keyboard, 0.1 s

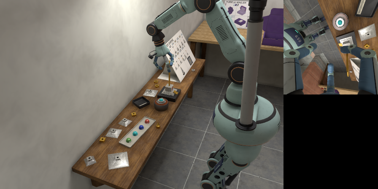R 116 688 1358, 27 96 -10, -16 15 98, 66, tips 0 -49 146, 32 18 140, -32 19 140. Base. Camera 961, -3 54 84, 100 5 0

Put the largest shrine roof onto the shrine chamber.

> a9 r1 s22 q1 j1 x17 thumb 0 4 -5
